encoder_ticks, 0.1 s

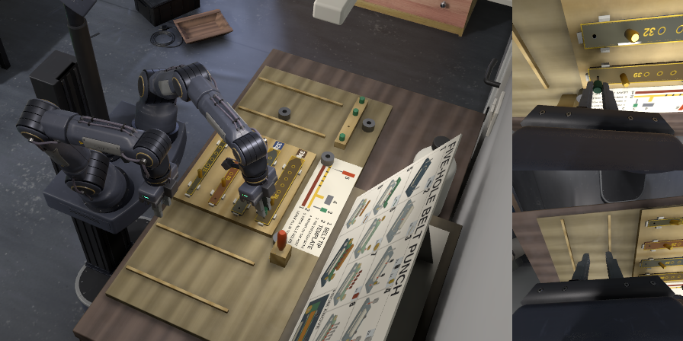R joints -16 3 -11 82 -20 97 3, 386 -300 196, 0 0 -100, 0 100 0, 30. L joints -43 62 -18 37 -6 82 24, 587 -119 82, 21 -3 -98, 17 99 1, 16. Torso joints 583. Base. Camera 1013 -1100 1524, -27 58 -77, 91 42 1
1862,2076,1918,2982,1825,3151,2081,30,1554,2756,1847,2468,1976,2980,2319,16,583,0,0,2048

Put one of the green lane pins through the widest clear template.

1862,2076,1918,2982,1825,3151,2081,30,1553,2754,1847,2481,1976,2969,2321,11,583,0,0,2048
